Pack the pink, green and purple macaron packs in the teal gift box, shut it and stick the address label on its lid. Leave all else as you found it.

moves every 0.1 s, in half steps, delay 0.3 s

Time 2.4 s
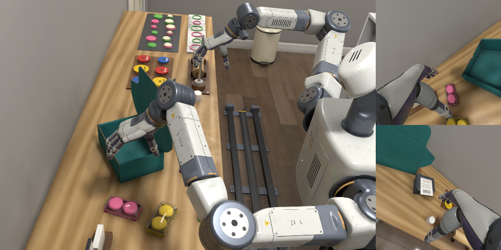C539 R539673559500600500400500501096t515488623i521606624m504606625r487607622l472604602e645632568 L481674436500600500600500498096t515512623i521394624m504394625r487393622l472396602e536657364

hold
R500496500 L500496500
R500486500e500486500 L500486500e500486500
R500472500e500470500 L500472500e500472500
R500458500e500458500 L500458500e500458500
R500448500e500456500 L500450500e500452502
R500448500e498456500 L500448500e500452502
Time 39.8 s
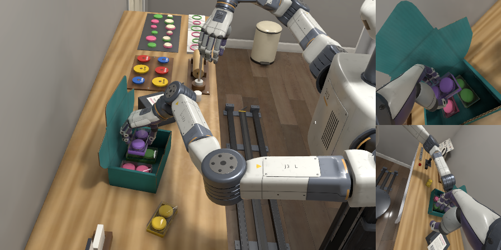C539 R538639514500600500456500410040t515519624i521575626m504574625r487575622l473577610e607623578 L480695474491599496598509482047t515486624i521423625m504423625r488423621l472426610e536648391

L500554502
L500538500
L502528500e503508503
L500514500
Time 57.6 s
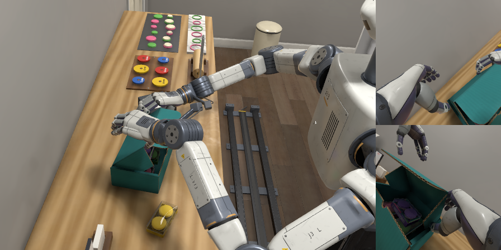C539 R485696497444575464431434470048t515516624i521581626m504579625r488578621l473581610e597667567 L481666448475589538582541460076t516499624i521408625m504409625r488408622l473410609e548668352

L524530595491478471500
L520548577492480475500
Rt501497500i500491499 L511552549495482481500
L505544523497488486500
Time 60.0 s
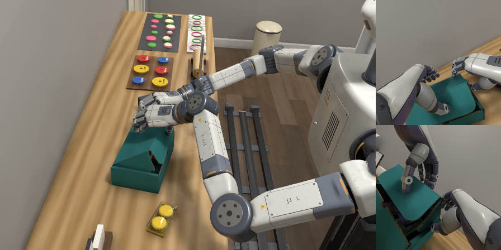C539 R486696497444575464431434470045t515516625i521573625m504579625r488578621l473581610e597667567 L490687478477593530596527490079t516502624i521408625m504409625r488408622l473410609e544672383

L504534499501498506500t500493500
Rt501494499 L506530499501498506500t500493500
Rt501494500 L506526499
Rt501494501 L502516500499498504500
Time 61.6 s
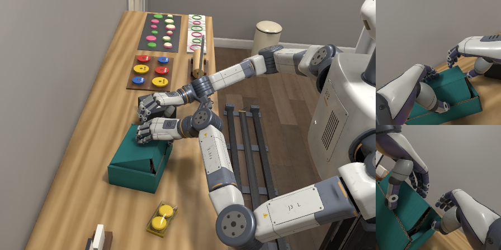C539 R486697497445575464431435470035t514524624i521572625m504576625r488575621l473577610e597667567 L492697477473592528594531490078t515498625i521406625m504405625r487404622l473407608e548679381

R544476564497510513500t500496500i500502500 L502504501495506489500
R555492569497510515500 L506494501m500503501
R555498567497510515500 L514480499497502495500m500504501
R559504568497510513500 L517470494492500492500
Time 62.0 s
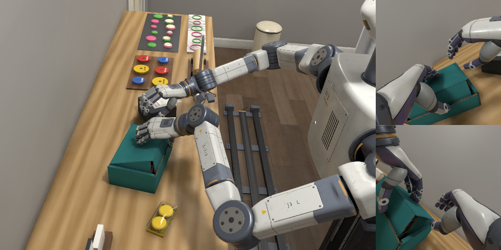C539 R488690502442573465432432472040t515519625i521573626m504574626r488575621l473577610e602664570 L493698477481595526596524485080t515500624i521406625m504404625r487405622l472405607e546676381

R566508573497510513500 L522468489487502487500m500501500r500499500
R571514578499508513500 L529472483481504482500m500499500r500499500
R572518582499508513500 L536474477479504480500
R567524585499508513500e589520467 L534494478482502486500
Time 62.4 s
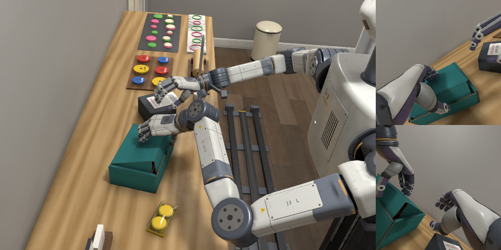C539 R499689516432566468437425478041t515519624i521574626m504575626r488575621l473577610e621669570 L495695476485596523597519482078t515500624i521406625m504408626r487407622l472405607e545674381

R557532587499508513500e574524464 L525528484
R539542587499506513500e544528467 L514552491497500497500
R516550587499506513500e511528477 L505554497
R496554579498506511500e486532483 L500546498
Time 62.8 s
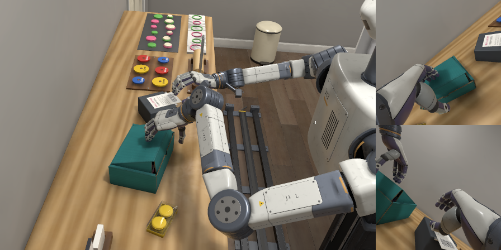C539 R513691533425559471443420482041t515519624i521574626m504575626r488575621l473577610e641672566 L502690472497599511598505479079t515500624i521406625m504407626r487406622l472405607e543669383

R484550565500504508500 L498534500
R486534544499502506500 L498522500m500499500
R492516520 Lm500498500
hold
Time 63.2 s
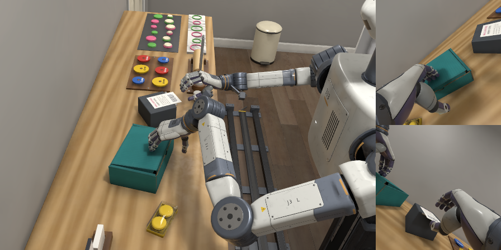C539 R517700550419552474450415485041t515519624i521574626m504575626r488575621l473577610e646677560 L504700470498600509598504479078t515500624i521406625m504407625r487406622l472405607e545673381

Lm500497500
hold
R498500499t500505500i500494500m500494500r500496500l500496500 L498498500
R484500491 L498480500
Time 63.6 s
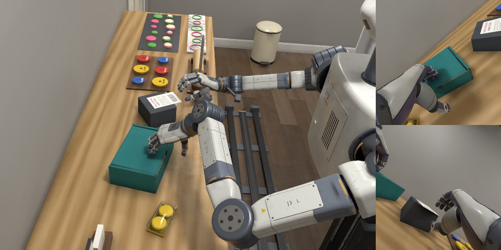C539 R516704556417550474452413486041t515519624i521574626m504575626r488575621l473577610e642680560 L504702470498600509598504479078t515500624i521406625m504407625r487406622l472405607e546674381

R470500484t500505500i500494500m500494500r500496500 L495458497e485476499
R465500481t500504500i500494500m500494500r500496500l500496500 L486440483501500498500m500501500
R472500484t500503500i500494500m500494500r500496500l500496500 L471438462501498496500
R478500487t500504500i500494500m500494500r500496500l500496500 L453452439
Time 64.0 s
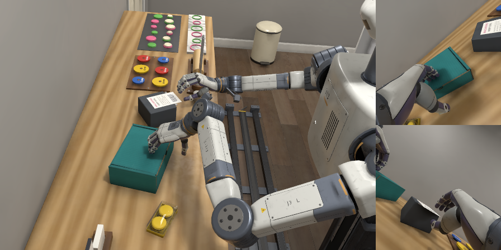C539 R514704554417550475452413486031t515523624i521569626m504569626r488571621l473573610e642680560 L504700470499600509598503479080t515500624i521406625m504405625r487406622l472405607e545674381

R483500490t499504500i500494500m500494500r500496500l500495500 L442472425500500500500
Rt499504500i500494500m500494500r500496500l500495500 L441488423499502502500
R493500497t500504500i500494499m500494499r500496500l500495500 L450492436499502504500
Rt500504500i500494499m500494499r500496500l500494500 L471498464
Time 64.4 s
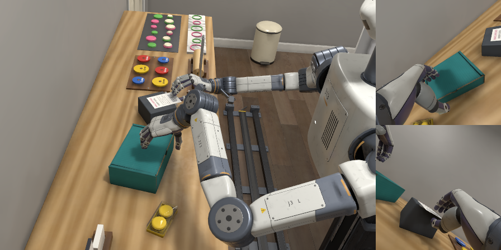C539 R508704552417550475452413486020t516527624i521562626m504562626r488566621l473569610e637682559 L497689462500600510598502480079t515500624i521406625m504406625r487406622l472405607e542668376

R498500500t500504500i500494500m500495500r500496500l500494500 L489500486
Rt500504500m500495500r500496500l500494500
Rt500504500i500496500m500496500r500496500l500494500
R500500498t500505500r500496500l500494500
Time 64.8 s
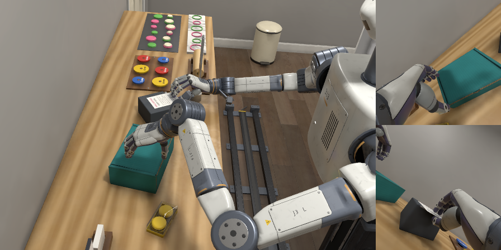C539 R507704551417550475452413486008t515532624i521554625m504555625r488561621l473562610e635683559 L489688451499600510598504479079t515500624i521406625m504406625r487406622l472405607e543667367

Rt500501500m500499500r500493500l500493500
Rt501505498i499496498m500499499r500490500l500493499
R500498500t501509497i499494498m500498499
R500482500t501511496m500497498
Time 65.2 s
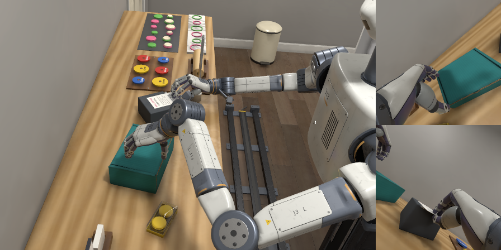C539 R507704551417550475452413486001t515535625i521551626m504551626r488556621l473554610e635683559 L489688451498600509598504479079t515500624i521406625m504406625r487406622l472405607e543667367

R502462501500500502500i500494498
R509438504497500507500t501510497i500494498m500496499
R515424503496498511500i499493497m500497499
R507418484499492513500r500499499
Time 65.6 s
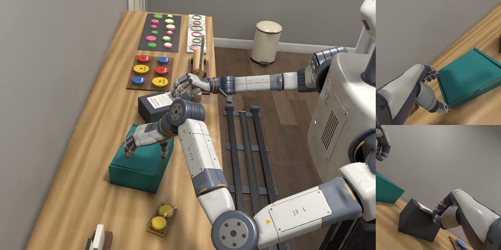C539 R507702551417550475452413486000t515537624i521550625m504550625r487549622l473549609e636683560 L489688451498600509598504479079t515500624i521406625m504406625r487406622l472405607e543667367

R492424455500482510500
R475446428501474506500i500494498
R465464412501472504500
R462480406501470504500
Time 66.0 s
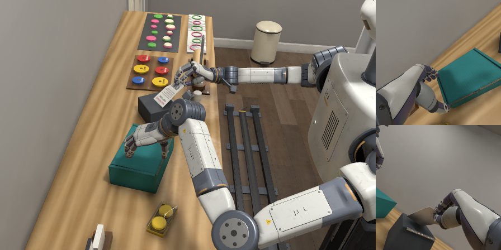C539 R508687549415544471459410485000t515538623i520549625m504550625r488547621l473549609e638678562 L489688451498600509598504479079t515500624i521406625m504406625r487406622l472405607e543667367

R463488402501468504500
R463496402500466502500
R463498402500466500500
R461500402500466500500 L500500500
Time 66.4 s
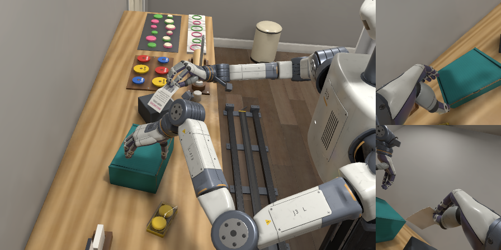C539 R502680530421541455466409477000t515538624i521549625m504550625r487547621l473549609e629675566 L489688451498600509598504479079t515500624i521406625m504406625r487406622l472405607e543667367

R460502400500464498500
R462504400501464498500
R462502400501464496500
R465504403501466496500
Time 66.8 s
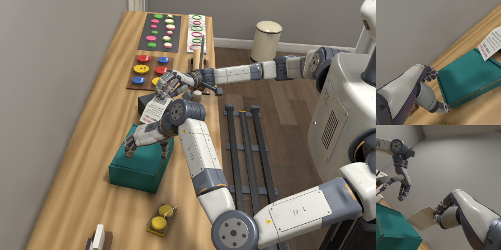C539 R495680510434541437473409469000t515538624i521549625m504550625r487547621l473549609e612675566 L489688451498600509598504479079t515500624i521406625m504406625r487406622l472405607e543667367

R467504409499468496500
R472502424501474496500
R479502445501482498500
R489500470501490498500
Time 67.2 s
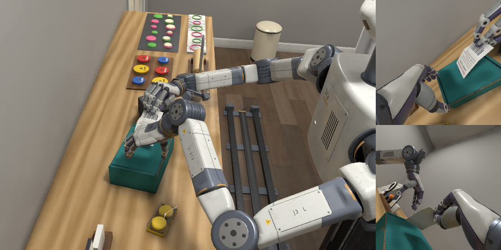C539 R488681489452543423479410463000t515538624i521549625m504550625r487547621l473549609e593676560 L489688451498600509598504479079t515500624i521406625m504406625r487406622l472405607e543667367

hold
hold
hold
hold
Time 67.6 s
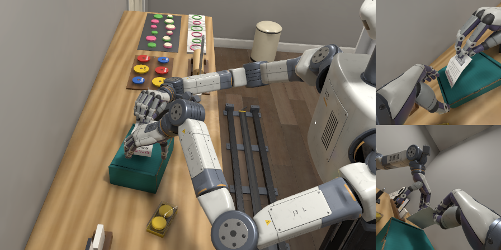C539 R485681479463544418481410460000t515538624i521549625m504550625r487547621l473549609e581677554 L489688451498600509598504479079t515500624i521406625m504406625r487406622l472405607e543667367

R500518500 L505508511
R500534502 L512516526e497500515
R502544510506500499500 L519524537e500506525
R502540518511500495500 L518526541
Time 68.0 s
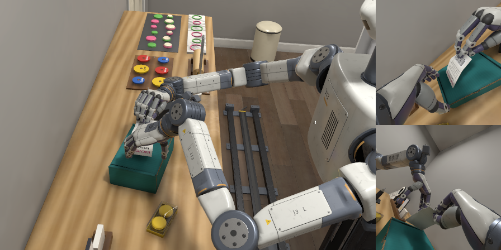C539 R485681479462544419481410460000t515538624i521549625m504550625r487547621l473549609e581676554 L489688451498600509598504479079t515500624i521406625m504406625r487406622l472405607e543667367

R503540520517500492500 L517532539
R504536516517500492500 L513532536
R502530510517500492500 L506532527
R501526504513500493500t500508498m501496498 L503530520
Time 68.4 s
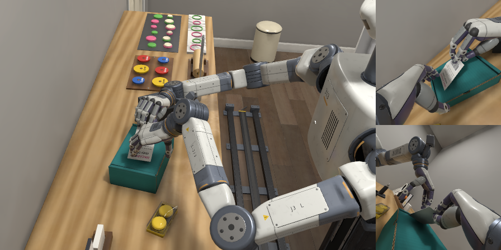C539 R485690481463549421479413456000t515538624i521549625m504550625r487547621l473549609e582677553 L492693458498600509598504479079t515500624i521406625m504406625r487406622l472405607e543668371

R500522502511500495500 L500526510
R500518500509500496500 L501522504
L500516502
L500512500
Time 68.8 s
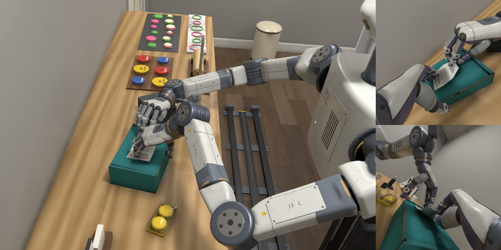C539 R486696483466558426475419447000t515538624i521549625m504550625r487547621l473549609e581675555 L493699463498600509598504479079t515500624i521406625m504406625r487406622l472405607e544671376

R500502500 L500508500
hold
hold
hold
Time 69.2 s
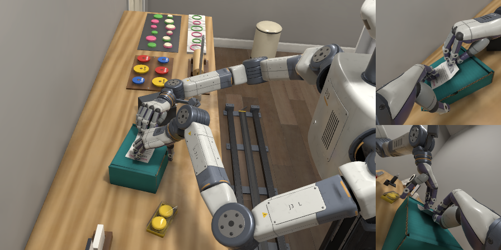C539 R486698483467561428474421444000t515537624i521548625m505550625r487547621l473549609e581674556 L493702464498600510598504479079t515500624i521406625m504406625r487406622l472405607e545673376

hold
hold
R498502499t501510497i499497499m500497499 Lm500500501
hold
hold
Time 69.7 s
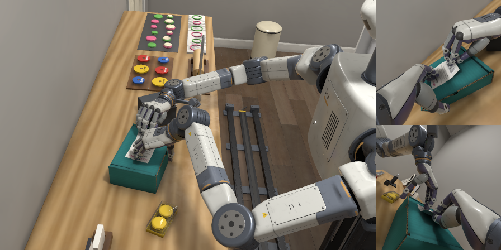C539 R486698483467561428474421444000t515537624i521548625m505550625r487547621l473549609e581674556 L493702464498600510598504479079t515500624i521406625m504406625r487406622l472405607e545673376

Rt501505498i500498499m500498499 L500510500
Rt501500500i501500500m500500499 L498514500
R497500497t500498500i500502501m500502500r500502500l500502500 L500516500
R495498497t500496500i500505501m500505500r500504500l499504500 Lm500500501
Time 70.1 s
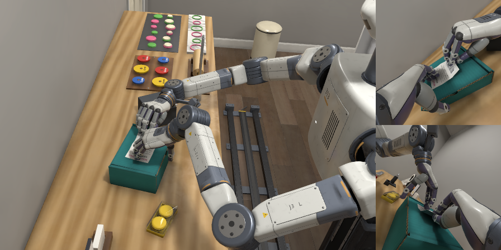C539 R486698483467561428474421444000t515537624i520548625m504550625r487547621l473549609e581674556 L494702464498600509598504479079t515500624i521406625m504406625r487406622l472405607e545673376

R495498497t500490500i500517500m500513500r498517502l499514501
R496498499t501486500i500517501m500512500r500518501l499517501
R498498499t501487499i500514500m500511500r501512500l500511500
R498498499t501491499i500506500r501505499l500507500
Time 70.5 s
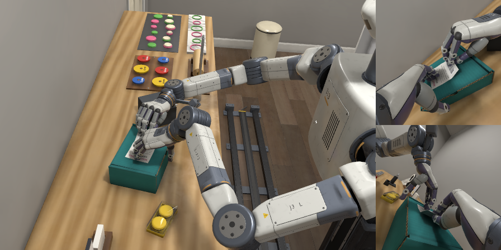C539 R486697483467561428474421444001t514535624i521549625m504552625r487549621l473550609e581674556 L494702464496599510598506479079t515500624i521406625m504406625r487406622l472405607e545673376

R498498499l501504500 Lm500500502
hold
R499498502t502499500
R499498504t502500501
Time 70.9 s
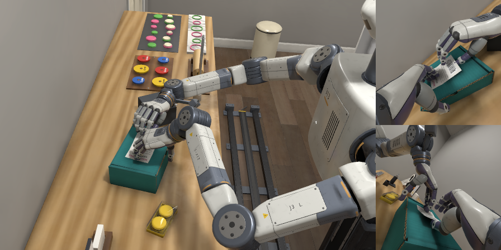C539 R485697482467561428474421444030t514521624i521566625m504565625r488565621l472566609e580674555 L493702464496599510598506479079t515500624i521406625m504406625r487406622l472405607e545673376

R499498506t502501501
R500498508t502502501
R500498510t501503500
R498498511t500504500
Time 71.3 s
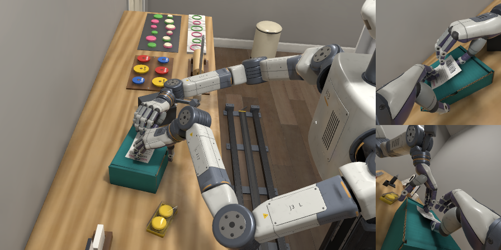C539 R485696482467561428474421444032t515519624i521566625m504566625r487566621l473569610e580674555 L493702464496599510598506479079t515500624i521406625m504406625r487406622l472405607e545673376

R498498509t499506500
R497498507e504504501
R499498506
R499500506
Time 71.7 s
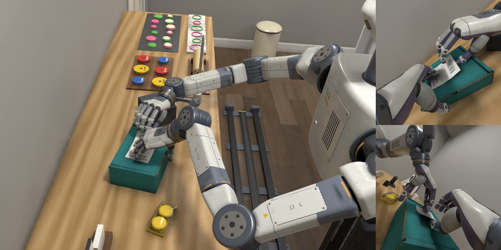C539 R486696484467561428474421444029t516522624i521566625m504566625r487566621l473569610e581673556 L494702464496599510598506479079t515500624i521406625m504406625r487406622l472405607e545673376

R498498509
R498498509
R498498511 Lm501499501
R500498510
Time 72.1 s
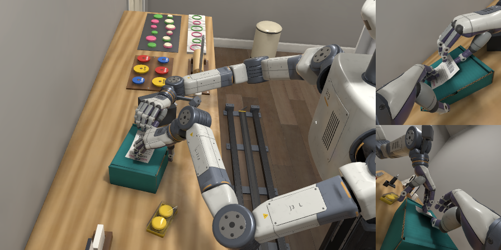C539 R486695485467561428474421444025t515527624i521566625m504566625r487566621l473569610e582673557 L494702464496599510598506479079t515500624i521406625m504406625r487406622l472405607e545673376

R501496514
R502492518
R502490526
R503488530
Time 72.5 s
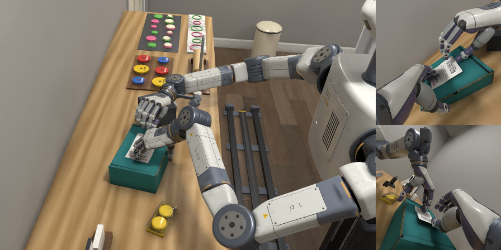C539 R486694487467561428474421444025t515527624i521566625m504566625r487566621l473569610e582673558 L494702464496599510598506479079t515500624i521406625m504406625r487406622l472405607e545673376

R501492522
hold
hold
hold
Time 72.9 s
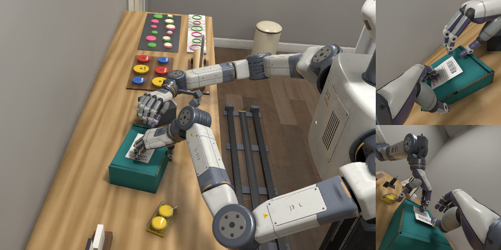C539 R488692491467561428474421444025t515527624i521566625m504566625r487566621l473569610e584671560 L494702464496599510598506479079t515500624i521406625m504406625r487406622l472405607e545673376

hold
hold
R494502501
hold
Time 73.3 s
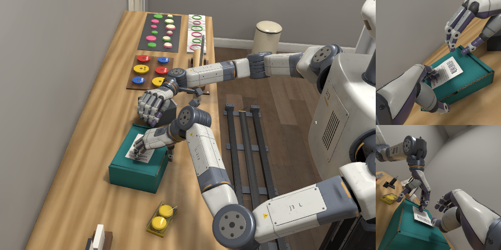C539 R488691492467561428474421444025t515527624i521566625m504566625r487566621l473569610e584670560 L494702464496599510598506479079t515500624i521406625m504406625r487406622l472405607e545673376

hold
hold
R503480514t500488500i500512500m500513501r500512500l500513500 L499496502
R511454528t500477500i500523500m500521501r500523500l499521500 L500480510
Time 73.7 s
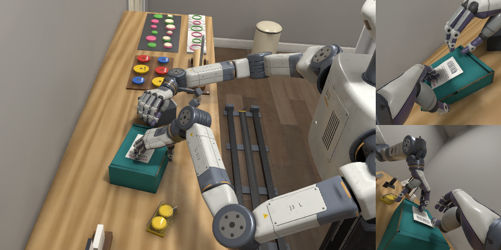C539 R487691492467561428474421444025t515527624i521566625m504566625r487566621l473569610e584670560 L494702464496599510598506479079t515500624i521406625m504406625r487406622l472405607e545673376

R516430541m500520500l500518499 L506478534e488480529
R522422542r500512500 L512488551m499501499
R521428538l500503499 L511512540
R515444529t500499500 L504526518
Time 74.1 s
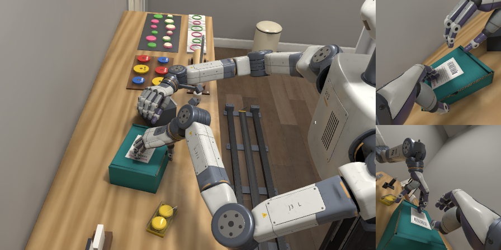C539 R488687495467561428474421444046t515517625i521578626m504578626r487578622l472581610e586668562 L493701464497600509598504479079t515500624i521406625m505405626r487406622l472405607e544672377

R506470515 L498524500
L498508499
L500490500
L502472510
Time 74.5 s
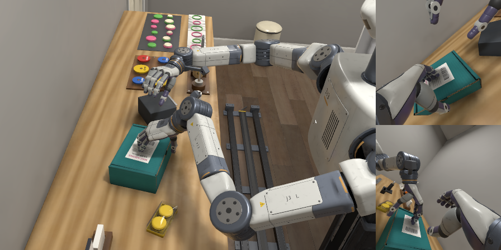C539 R492673503467561428474421444070t515504624i521589625m504589625r487589622l472590609e590660568 L495701472498600509598504479079t515500624i521406625m504406625r487406622l472405607e544672383

L508472535
L514490558e490474547
L511518547e491476531
L505534519e498492509
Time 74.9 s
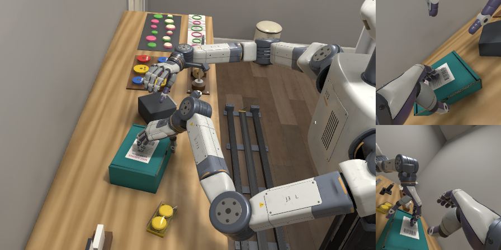C539 R492672503467561428474421444070t515504624i521589625m504589625r487589622l472591609e590659568 L495700472498600509598504479079t515500624i521406625m504406625r487406622l472405607e544671384

L500530500
hold
hold
L500502498m500500501
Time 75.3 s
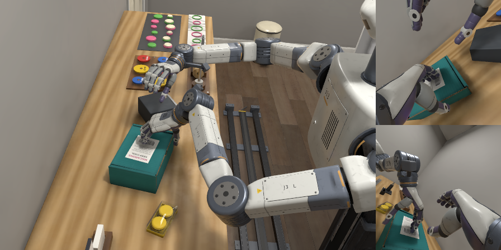C539 R492672503467561428474421445070t515504624i521589625m504589625r487589622l472591609e590659568 L497701481498600509598504479079t515500624i521406625m504406625r487406622l472405607e542667390

L499474496
L495442487
L489420460
L485424427
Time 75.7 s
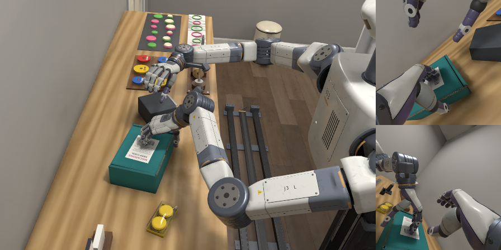C539 R492672503467561428474421444070t515504624i521589625m504589625r487589622l472591609e590659568 L497702481498600510598504478079t515500624i521406625m504406625r487406622l472405607e543668390

L482440404e489478418
L477450394e493478409
L477460390e502488411
L477466392e512500417
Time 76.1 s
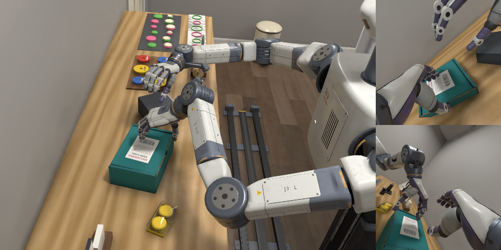C539 R492672503467561428474421445070t515504624i521589625m504589625r487589622l472591609e590659568 L496689473498600509598504479079t515500624i521406625m504406626r487406622l472405607e540663384

L482474406
L487482427
L492490459
L497496486
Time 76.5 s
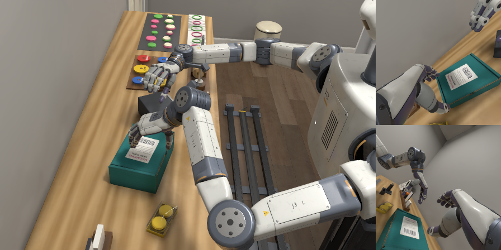C539 R492672503467561428474421445070t515504624i521589625m504589625r487589622l472591609e590659568 L491680451498600510598504479079t515500624i521406625m504406626r487406622l472405607e540661366

hold
hold
hold
hold
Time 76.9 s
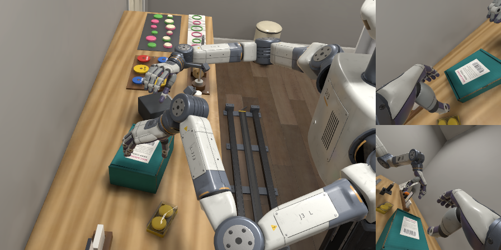C539 R492672503467561428474421444070t515504624i521589625m504589625r487589622l472591609e590659568 L489677441498600510598504479079t515500624i521406625m504406626r487406622l472405607e542661359

hold
R501498498
hold
R502498500
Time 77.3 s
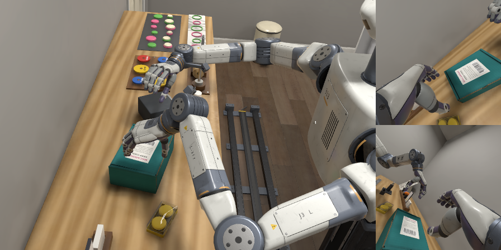C539 R492672503467561428474421444070t515504624i521589625m504589625r487589622l472591609e590659568 L489677442498600509598504479079t515500624i521406625m504406626r487406622l472405607e542660359

hold
hold
hold
hold
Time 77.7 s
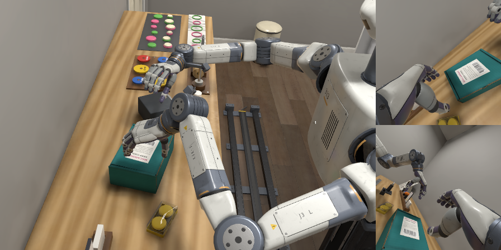C539 R492672503467561428474421444070t515504624i521589625m504589625r487589622l472591609e591659568 L489677442498600509598504479079t515500624i521406625m504406626r487406622l472405607e542660359

hold
hold
hold
hold
